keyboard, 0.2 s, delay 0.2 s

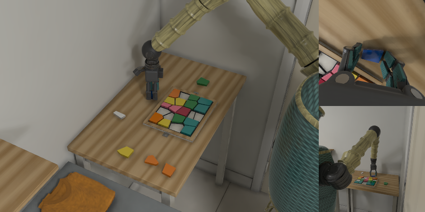R -40 1148 1404, 0 100 0, 9 0 100, 63. Base. Camera 1173, 0 66 75, 100 1 0

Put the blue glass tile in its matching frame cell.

> x12
